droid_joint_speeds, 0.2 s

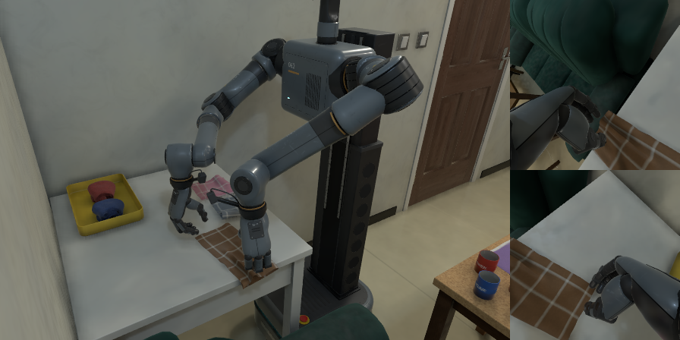R joints 56 13 -61 70 55 -85 58, 542 65 836, -59 0 -81, 81 8 -58, 26, tips 17 25 123, 25 68 125, 6 68 125, -14 68 121. L joints 88 76 -117 113 85 -58 126, 499 291 862, -21 -46 -86, -22 -84 50, 30, tips 17 -23 124, 26 -69 125, 6 -70 125, -15 -70 121. Torso joints 685. Base. Camera 861 925 1477, -46 -76 -46, -86 51 0

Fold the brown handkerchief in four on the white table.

[-0.04, 0.17, 0.08, 0.30, -0.16, 0.10, 0.13, 0.72, 0.000, 0.000, 0.000, 0.000, 0.000, 0.000, 0.000, 0.000, 0.000, 0.000, 0.000, 0.000, 0.13, 0.09, -0.02, 0.12, -0.18, -0.18, -0.14, 0.69, 0.000, 0.000, 0.000, 0.000, 0.000, 0.000, 0.000, 0.000, 0.000, 0.000, 0.000, 0.000, 0.000, 0.000, 0.000, 0.00]
